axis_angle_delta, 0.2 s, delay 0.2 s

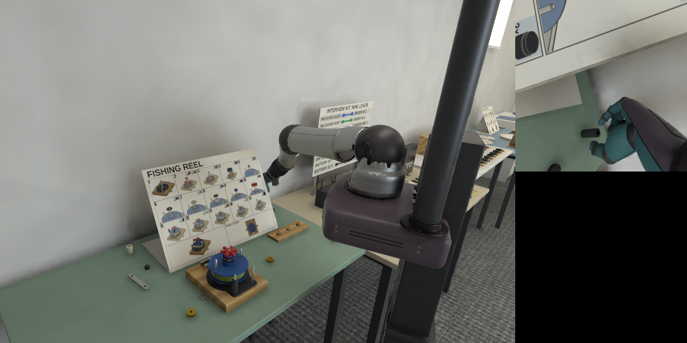R 572 -501 53, 6 -28 -96, 98 22 0, 19, tips 15 24 125, 16 71 126, 6 44 74, -10 40 66, -21 39 59. Base. Camera 17 857 732, 36 -86 -35, -91 -41 6

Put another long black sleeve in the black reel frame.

position: 0.1 0.0 -1.0; rotation: -0.29 -0.91 0.31 0.1; thumb: 0.0 0.0 0.0; index: 0.0 0.0 0.0; middle: 0.0 0.0 0.0; ring: 0.0 0.0 0.0; little: 0.0 0.0 0.0
